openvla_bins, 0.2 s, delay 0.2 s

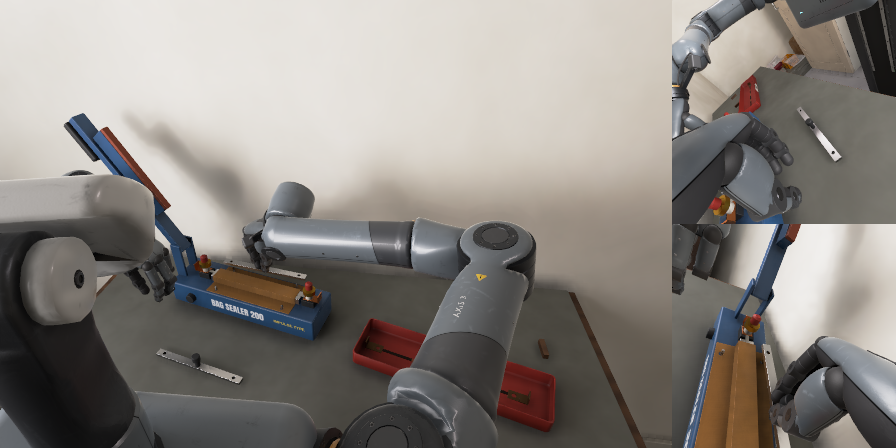R -160 84 901, -2 81 58, -62 -47 63, 2, tips 17 33 123, 24 50 124, 6 52 124, -14 43 56. L -366 132 833, 7 85 53, -92 -15 35, 25, tips 17 -26 124, 25 -68 125, 6 -67 125, -13 -40 66. Camera 673, -2 -84 -55

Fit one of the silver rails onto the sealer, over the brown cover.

127 127 128 127 137 130 0 128 128 128 128 128 128 128 128 128 128 128 128 128 128 128 128 128 128 67 128 128 128 128 128 128 128 128 128 128 128 128
